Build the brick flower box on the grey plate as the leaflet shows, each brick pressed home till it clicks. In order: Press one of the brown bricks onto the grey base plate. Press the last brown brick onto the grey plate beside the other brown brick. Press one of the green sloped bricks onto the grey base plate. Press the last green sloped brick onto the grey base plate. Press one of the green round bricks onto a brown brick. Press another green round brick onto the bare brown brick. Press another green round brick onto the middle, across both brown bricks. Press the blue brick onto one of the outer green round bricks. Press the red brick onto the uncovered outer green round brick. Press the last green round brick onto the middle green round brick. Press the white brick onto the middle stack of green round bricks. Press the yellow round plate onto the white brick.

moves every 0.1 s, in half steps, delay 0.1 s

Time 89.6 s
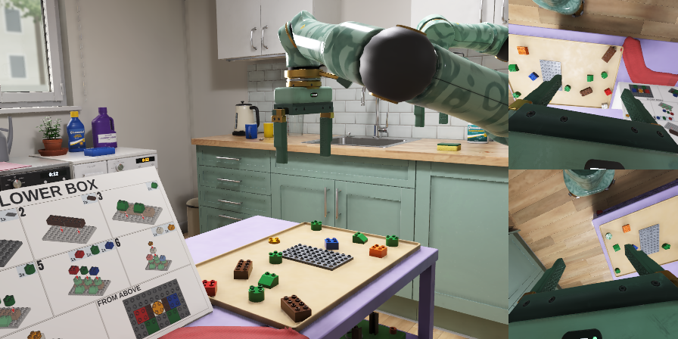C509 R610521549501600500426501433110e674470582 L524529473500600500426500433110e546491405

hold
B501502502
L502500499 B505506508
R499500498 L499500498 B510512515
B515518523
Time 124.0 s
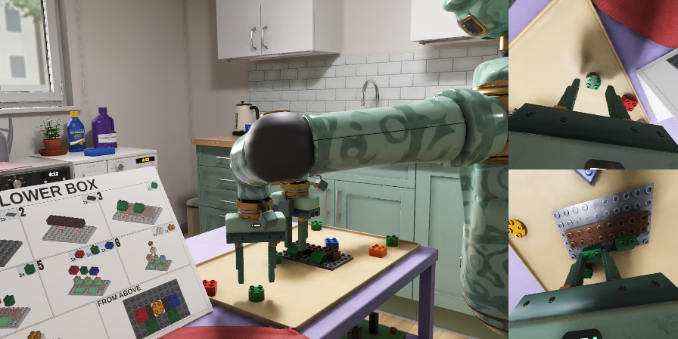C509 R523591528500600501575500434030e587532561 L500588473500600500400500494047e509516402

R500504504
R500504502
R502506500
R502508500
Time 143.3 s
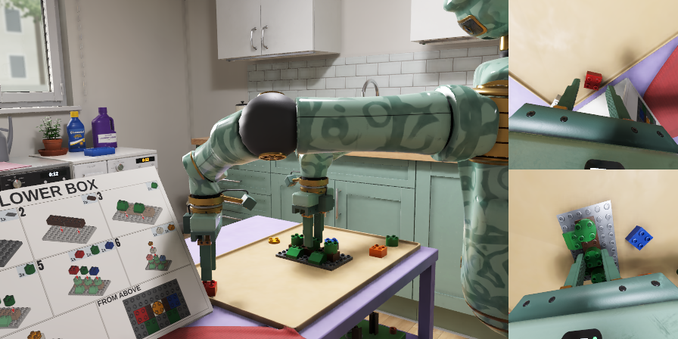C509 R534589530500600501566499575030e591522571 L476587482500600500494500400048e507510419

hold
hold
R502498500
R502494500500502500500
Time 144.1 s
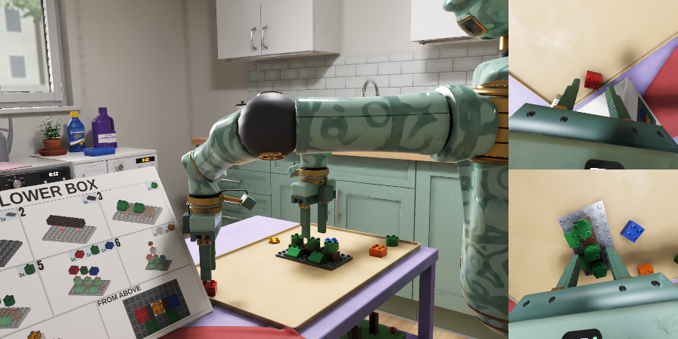C509 R537581533500600501580499560048e594519575 L476587482500600500494500400048e507510419

R566502580498580500500
R559534570498580500500
R539548544500566498500
R518540522500548500500
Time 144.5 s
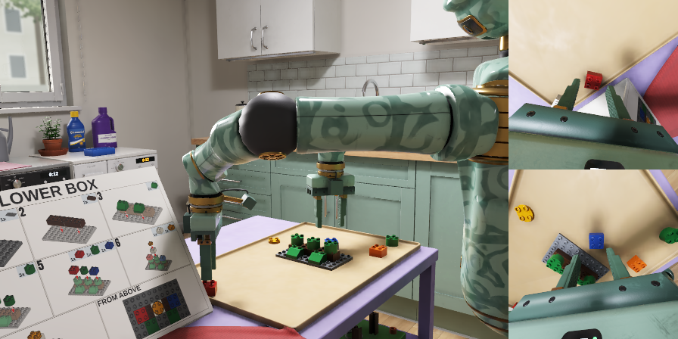C509 R548586546500600500599500511048e608524586 L476587482500600500494500400048e507510419

R507522507500526500500
hold
hold
hold
R498516500
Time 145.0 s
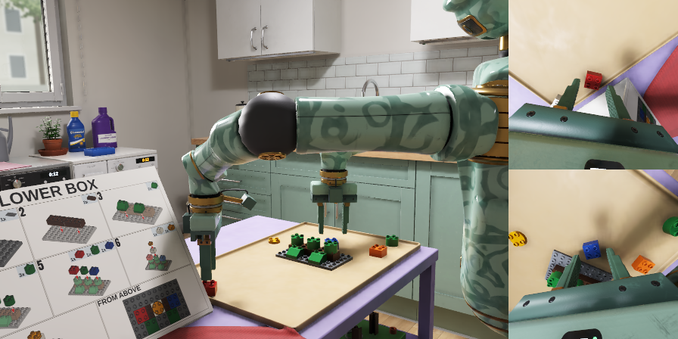C509 R549588547500600500600500499048e609526586 L476587482500600500494500400048e507510419

R496530500
R498532498
R500524498
R500516500
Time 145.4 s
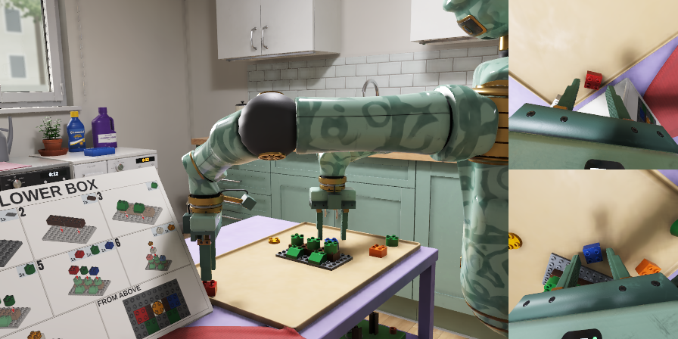C509 R548594547500600500600500500048e609530585 L476587482500600500494500400048e507510419

R500508500500500500460
R500502500500500500460
R502500500500500500460
R502498500500500500490
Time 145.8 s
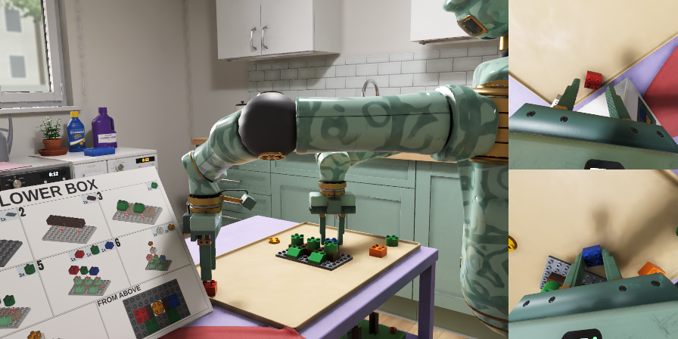C509 R548596547500600500600500500031e609530585 L476587482500600500494500400048e507510419

R500496500500498500490
R500480498500492500490
R500460496500482500500
R498436482500462500500
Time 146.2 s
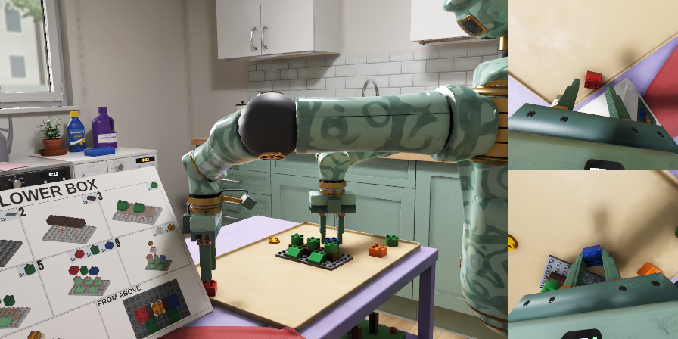C509 R548593547500600500600500503030e608528585 L476587482500600500494500400048e507510419

R496426462500446500500
R489440429502438500500
R485464405502436500500
R485486405500436500500
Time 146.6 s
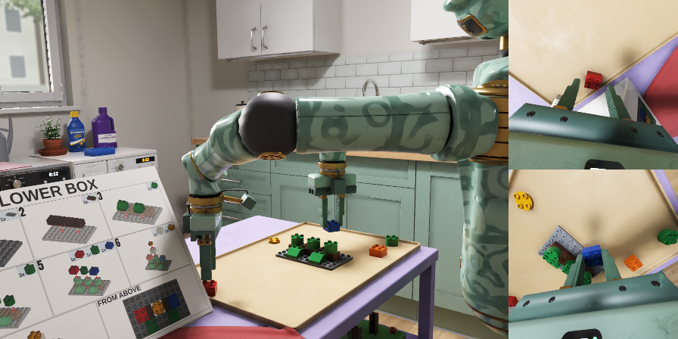C509 R546580537500600501591500541030e600519580 L476587482500600500494500400048e507510419

R488496423498438500500
R493506448498452502500
R495510468500468502500
R499512486500484500500
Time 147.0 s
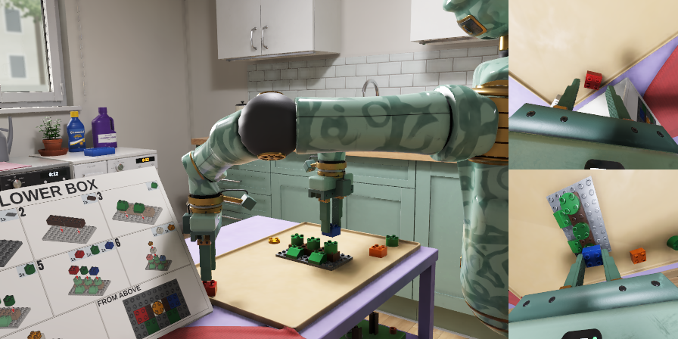C509 R544580523500600500569500572030e593518574 L476587482500600500494500400048e507510419

R500510496
R502506500
R502502500
hold
